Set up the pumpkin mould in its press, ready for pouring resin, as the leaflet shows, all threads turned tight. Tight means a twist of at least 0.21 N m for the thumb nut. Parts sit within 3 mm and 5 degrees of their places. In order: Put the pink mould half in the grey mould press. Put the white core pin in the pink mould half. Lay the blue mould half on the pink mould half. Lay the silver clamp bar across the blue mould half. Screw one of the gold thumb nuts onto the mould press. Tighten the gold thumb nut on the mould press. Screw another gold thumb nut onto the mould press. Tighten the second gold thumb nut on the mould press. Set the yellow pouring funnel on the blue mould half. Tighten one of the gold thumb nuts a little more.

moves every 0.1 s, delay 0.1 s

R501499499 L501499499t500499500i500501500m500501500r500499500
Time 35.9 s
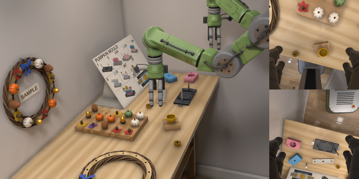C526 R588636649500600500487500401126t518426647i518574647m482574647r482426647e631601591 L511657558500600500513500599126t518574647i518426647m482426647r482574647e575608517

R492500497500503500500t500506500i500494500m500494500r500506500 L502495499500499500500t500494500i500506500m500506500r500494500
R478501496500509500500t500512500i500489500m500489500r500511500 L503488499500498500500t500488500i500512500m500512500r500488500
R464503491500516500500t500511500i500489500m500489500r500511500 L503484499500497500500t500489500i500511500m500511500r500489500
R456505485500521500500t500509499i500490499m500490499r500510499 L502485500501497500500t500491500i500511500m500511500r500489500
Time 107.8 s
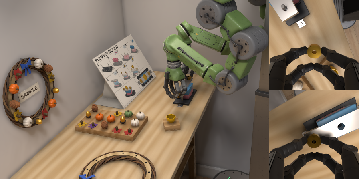C526 R554680653500600499408500460023t518481647i518519646m482506642r482494642e623640632 L532678592500600500561500421024t518520646i518480646m482493642r482506642e583637539

R507500504501562500500e507501499
R508499502500562500500e508501498
R509499500500562500500e508500498
R509500499501561500500t500513495i501482493m500493497r500507497e508502498
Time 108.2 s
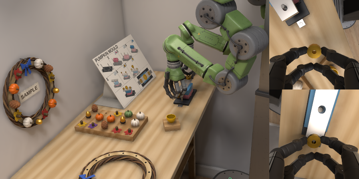C526 R557680652500600500411500545022t518481647i518519646m482506642r482494642e626640631 L532678593500600500561500421024t518520646i518480646m482493642r482506642e583637539

R507500497501555500500t500504499i500494498m500498499r500502499
R506499497500546500500t500499500i500501500m500501500r500499500
R504500498500527500500t500499500i500501500m500501500r500499500
Rt500499500i500501500m500502500r500498500
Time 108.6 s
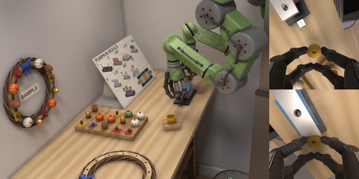C526 R559680651500600500445500584027t518479647i518521647m482507642r482493643e628642630 L532678593500600500561500421024t518520646i518480646m482493642r482506642e583637540

Rt500498500i500502500m500502500r500498500
R501500500500500500500t500495500i500505500m500508501r500492501
Rt500493500i500506500m500514503r500486503
Rt500496499i500503500m500514503r500486503
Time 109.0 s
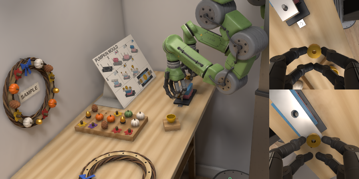C526 R559680651500600500447500585038t518472647i518526647m482517644r482483644e628642630 L532678593500600500561500421024t518520646i518480646m482493642r482506642e583637540

Rt500500499m500511503r500489503
Rt500502500
R501497500
R501487500m500502500r500498500
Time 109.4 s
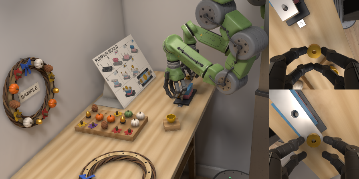C526 R559680652500600500446500584037t518474647i518527647m482525646r482475647e628642630 L532678593500600500561500421024t518520646i518480646m482493642r482506642e583637540

R503476499500498500500t500497500i500502500m500504500r500496500 L501499502
R512476497500486500500t500495500i500504500m500506500r500495500 L502498513
R523484494500471500500 L503497527
R531498493500459500500 L505495538
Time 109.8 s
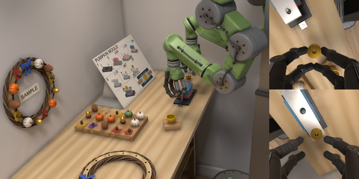C526 R563671650500600500431500572044t518470647i518530647m482530646r482470647e632636629 L533677598500600499561499421024t518520646i518480646m482493642r482506642e579637542

R534508492500453500500m500501500 L505494542e478496520
R536513492500452500500r500499500e523499494 L504495536e483492518
R536513491500454500500 L503497526e489492513
R532511492500463500500 L502499512
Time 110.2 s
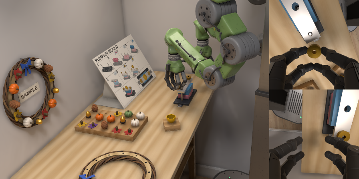C526 R577676646500600500401500513046t518469647i518531647m482531646r482469647e648636624 L535676613500600499561499421024t518520646i518480646m482493642r482506642e572635550

R525506493500474500500 L501498503
R514503496500486499500 Lt500488495i500516494m500501499r500499499
Re506492498 Lt500492497i500510497m500495502r500505502e500501499
Lt500494498i500508498m500493502r500507502
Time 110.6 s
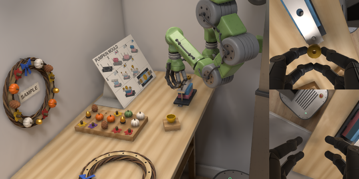C526 R584677644500600500401500488046t518469647i518531647m482531646r482469647e655634622 L535675613500600499561500421024t518520646i518479646m482492642r482507642e572635550

hold
Lm500497501r500503501
L501499500500497500500i500510497
L506499502500485500500
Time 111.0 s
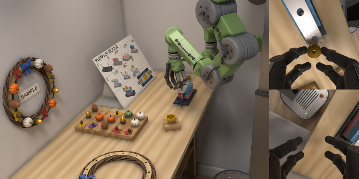C526 R584677644500600500401500489046t518469647i518531647m482531646r482469647e655634622 L535675614500600499564500423025t518520646i518479647m482486644r482512644e572635550

L511500504500471500500
L514500504500460500500t500493498i500511497m500501500r500499500
L513501504500456500500t500492497i500513496m500503499r500497499
L510504503500465500500t500490497i500515495m500505498r500495498
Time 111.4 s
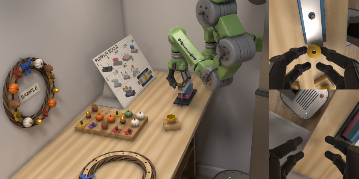C526 R584677644500600500401500489046t518469647i518531647m482531646r482469647e655634622 L540676615500600499593500462025t518520646i518479647m482487644r482512644e571639550

L506507502500477500500t500489496i500517494m500506497r500494497
L503505501500489500500t500487495i500519493m500507497r500494497
Lt500489496i500517494m500502499r500498499
Lt500494498i500510497m500495503r500505503
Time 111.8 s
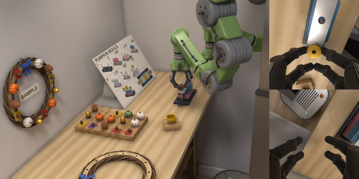C526 R584677644500600500401500489046t518469647i518531647m482531646r482469647e655634622 L542677616500600499598500483024t518519646i518479647m482493641r482507641e571641550

Li500509497m500494503r500506503
hold
L501501499
L501502499501500501500m500499500
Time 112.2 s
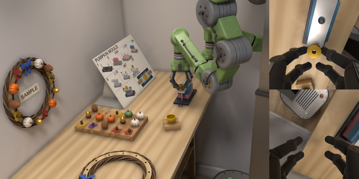C526 R584677644500600500401500489046t518469647i518531647m482531646r482469647e655634622 L542678616500600499598500482025t518520646i518479647m482487644r482512644e571641550

L501503499
L500504499
L500504500
L500504500
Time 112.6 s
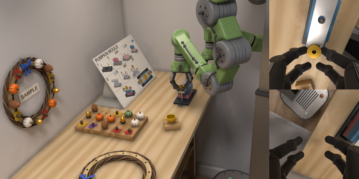C526 R584677644500600500401500489046t518469647i518531647m482531646r482469647e655634622 L542679616499600500598501483025t519520646i518479647m482487644r482512644e571643549

hold
Lt500493498i500510497m500501500r500499500
Lt500491497i500512496m500503499r500497499
Lt500490497i500514496m500505498r500495498
L500501500499502500500t500487495i500518493m500508496r500492496
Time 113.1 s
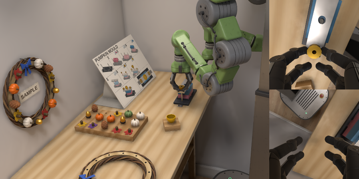C526 R584677644500600500401500489046t518469647i518531647m482531646r482469647e655634622 L542680616499600500598501482024t518520646i518480646m482490643r482509643e572643549

L498501500499517500500t500485494i500522491m500510495r500490495
L496501500500534500500t500484494i500523491m500508496r500492496
L494501502500549500500
L493501504500557500500
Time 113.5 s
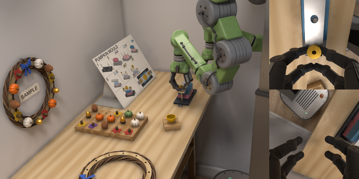C526 R584677644500600500401500489046t518469647i518531647m482531646r482469647e655634622 L540680616499600500583501444023t519519646i518480646m482493641r482506641e571642550

L494501505500561500500
L495501506500561500500
L497501508500561500500
L498500508500562500500
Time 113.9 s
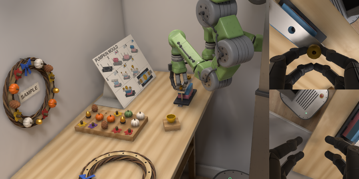C526 R584677644500600500401500489046t518469647i518531647m482531646r482469647e655634622 L539680620500600501499501400023t519519646i518480646m482493641r482506641e570638552

L500500508500562501500
L502501508500562501500
L504501507500562500500
L506501506500561500500
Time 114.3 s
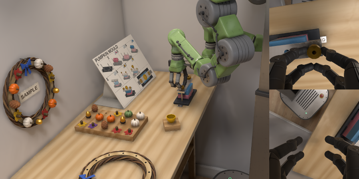C526 R584677644500600500401500489046t518469647i518531647m482531646r482469647e655634622 L540680623501600500422501437023t519519646i518480646m482493641r482506641e570634554

L507500505501562500500
L508500503501562500500
L508500501500561500500
L509501500500561500500
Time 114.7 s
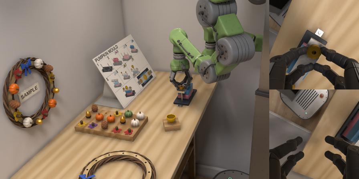C526 R584677644500600500401500489046t518469647i518531647m482531646r482469647e655634622 L543680624501600500400501509023t519519646i518480646m482493641r482506641e570631553

L508501498500562500500e502497494
L508500496501562500500e503502493
L507500494501561500500e503502492
L505500493500561500500e503500492
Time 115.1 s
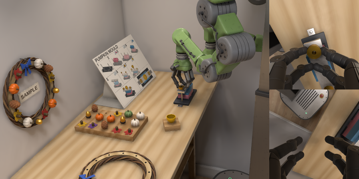C526 R584677644500600500401500489046t518469647i518531647m482531646r482469647e655634622 L546680622500600500444500583023t519519646i518480646m482493641r482506641e571630551

L504500492500562500500e503501493
L502500491500562500500e503500493
L500500491500562500500e503500493
L498500491500561500500e503501494
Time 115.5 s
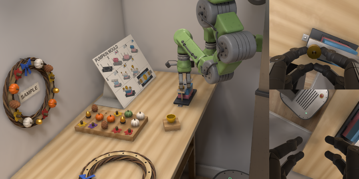C526 R584677644500600500401500489046t518469647i518531647m482531646r482469647e655634622 L546680619500600500529500596023t519519646i518480646m482493641r482506641e572630547

L497500492500561500500e503502495
L495500493500560500500t500488496i500517494m500505498r500495498e502500497
L494500494500555500500t500496498i500506498m500502499r500498499e502500498
L495500496500545500500t500501500i500499500m500499500r500501500
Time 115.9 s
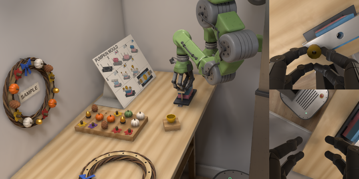C526 R584677644500600500401500489046t518469647i518531647m482531646r482469647e655634622 L544680616500600500590500543024t519520646i518480646m482493641r482506641e573630546

L497501498499527500500t500501500m500499500r500501500
Lt500501500i500498500m500498500r500502500
L500500499t500502500i500498500m500498500r500502500
L501500499500497500500t500505500i500494500m500491502r500509502
